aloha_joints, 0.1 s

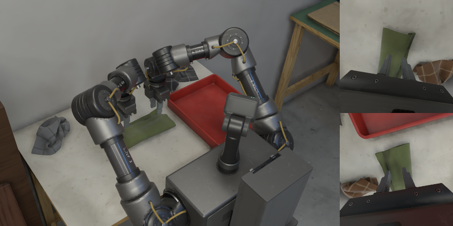R joints 136 6 -117 93 -66 44 88, 500 -65 93, 0 1 -100, -100 2 0, 31. L joints 137 6 -120 93 -64 45 83, 510 80 93, 0 0 -100, 100 -2 0, 28. Torso joints 454. Base. Camera -457 659 1212, 56 -46 -69, -61 -79 3
[2.389, 0.104, -2.095, 1.617, -1.115, 0.789, 1.456, 0.25, 2.372, 0.098, -2.036, 1.628, -1.145, 0.773, 1.533, 0.29, 0.454, 0.000, 0.000, 0.000]

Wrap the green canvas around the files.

[2.389, 0.104, -2.095, 1.618, -1.115, 0.788, 1.457, 0.25, 2.373, 0.097, -2.036, 1.626, -1.146, 0.775, 1.532, 0.27, 0.454, 0.000, 0.000, 0.000]
